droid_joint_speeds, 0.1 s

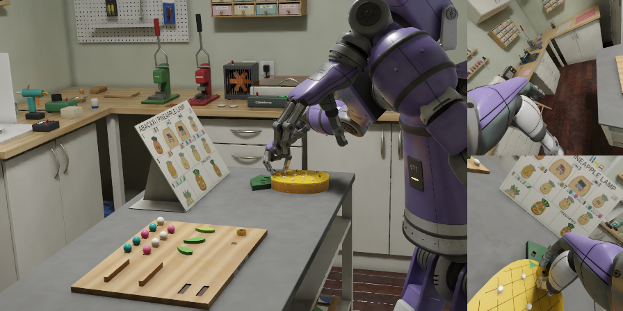R joints -25 50 80 41 75 -65 -59, 17 -781 913, 0 0 -100, 83 -56 0, 17, tips 16 29 124, 23 61 125, 6 62 124, -10 40 63. L joints 89 52 -34 119 70 -114 48, 427 235 1281, 0 0 -100, -100 0 0, 96, tips 15 12 123, 21 -106 124, 4 -106 125, -13 -107 122. Torso joints 519. Base. Camera 953 1235 1569, -35 -90 -26, -93 37 -4

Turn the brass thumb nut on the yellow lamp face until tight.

[-0.10, -0.43, -0.30, 1.05, -1.23, 0.47, 2.58, 0.98, 0.008, 0.034, -0.020, -0.001, -0.020, -0.010, -0.002, -0.019, -0.010, 0.000, 0.000, 0.000, 0.01, -0.01, -0.01, 0.00, -0.01, 0.00, 0.00, 0.00, 0.000, 0.000, 0.000, 0.000, 0.000, 0.000, 0.000, 0.000, 0.000, 0.000, 0.000, 0.000, 0.000, 0.000, 0.000, 0.00]
